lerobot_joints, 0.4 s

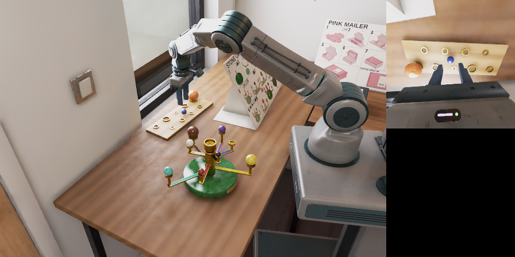R joints 5 56 -42 78 40 60 -35, 598 -295 86, 0 -1 -100, 32 95 0, 38. Torso joints 570. Base. Camera 338 831 758, 16 -80 -58, -98 -17 -3
{"j1.pos": 4.7, "j2.pos": 56.2, "j3.pos": -41.8, "j4.pos": 78.5, "j5.pos": 39.5, "j6.pos": 60.0, "j7.pos": -34.5, "grip.pos": 35, "t1.pos": 570.1, "forward.pos": 0.0, "left.pos": 0.0, "turn_left.pos": 0.0}

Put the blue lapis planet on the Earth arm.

{"j1.pos": 6.0, "j2.pos": 60.0, "j3.pos": -39.2, "j4.pos": 78.6, "j5.pos": 41.1, "j6.pos": 55.8, "j7.pos": -35.3, "grip.pos": 35, "t1.pos": 570.2, "forward.pos": 0.2, "left.pos": 0.0, "turn_left.pos": 0.0}
